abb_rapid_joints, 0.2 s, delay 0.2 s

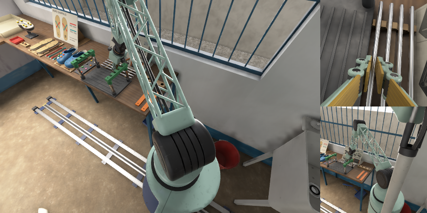R joints 37 60 92 -105 -17 -107, 869 -504 43, 47 0 -88, -1 -100 0, 11. Torso joints 244. Base. Camera 17 147 843, 29 -50 -81, -86 -50 0
MoveAbsJ [36.5,60.2,92.0,-105.0,-16.6,-107.1], vmax, fine, tool0;
g_MoveTo 10.9;
Set_torso [243.8];
Set_base [0.0,0.0,0.0];

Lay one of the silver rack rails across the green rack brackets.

MoveAbsJ [36.5,56.0,92.9,-114.8,-17.7,-96.8], vmax, fine, tool0;
g_MoveTo 0.2;
Set_base [0.1,0.0,0.0];
